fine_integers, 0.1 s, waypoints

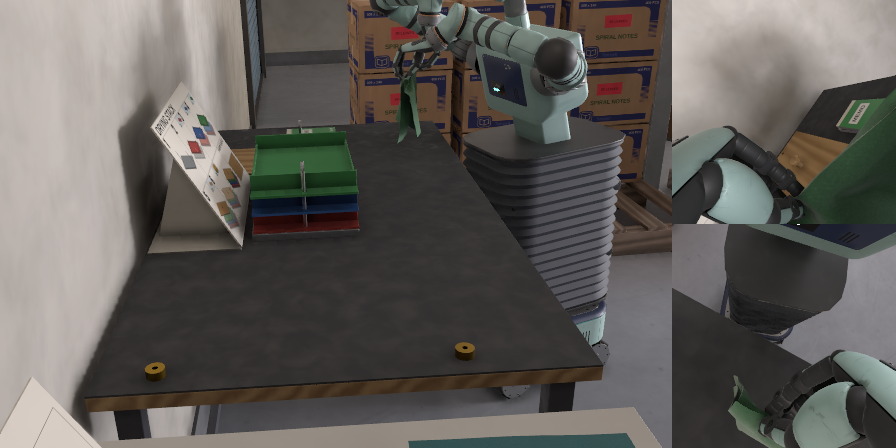R 399 -57 1052, 51 -40 -76, -59 47 -65, 0, tips 17 35 103, 19 48 105, 4 44 103. L 507 76 1052, 22 -17 -96, -75 60 -28, 0, tips 11 -34 104, 18 -45 106, 2 -46 105. Base. Camera 1392 1750 1444, -35 -85 -39, -92 39 -3
39932,-5739,105194,-11709,24188,-8965,0,1661,3490,10311,1872,4813,10465,424,4384,10334,50663,7583,105183,-12972,26944,-3801,0,1060,-3386,10379,1808,-4489,10551,218,-4556,10483,0,0,0

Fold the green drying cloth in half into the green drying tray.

40565,-6005,105189,-12740,22820,-9122,0,1726,6188,8760,1614,2861,9505,423,3737,9990,49551,8397,105158,-14325,25908,-4007,0,1713,-6465,8675,1550,-2331,9390,406,-3545,9952,-20,-68,6
